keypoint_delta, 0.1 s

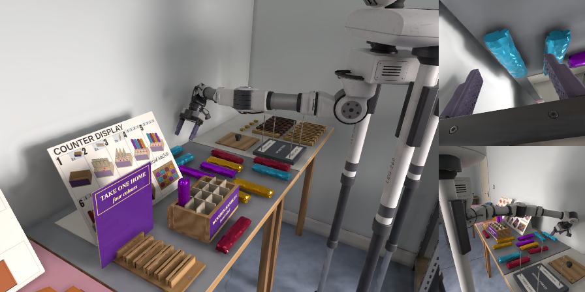R -145 549 1359, -36 81 -46, 79 0 -61, 80. Base. Camera 633, 1 40 91, 100 -3 0

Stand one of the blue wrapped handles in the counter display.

R501533502484480485482480482 B500500500
